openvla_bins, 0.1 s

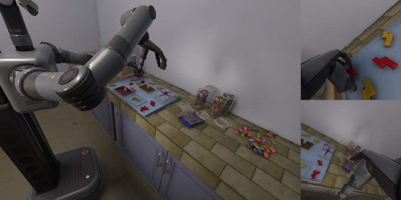R 2 -169 681, -7 84 54, 90 -19 40, 96, tips 17 -11 123, 29 104 124, 6 105 125, -18 105 121. L -122 -246 1394, -9 83 54, -75 31 -59, 16, tips 17 -23 108, 26 -68 109, 6 -44 65, -13 -42 58. Base. Camera 1345, 8 -84 -54

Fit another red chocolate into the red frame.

128 128 128 128 128 128 255 128 128 128 128 128 128 128 128 128 128 128 128 122 129 114 127 141 136 4 128 128 128 128 128 128 128 128 128 128 128 128 128 128 128
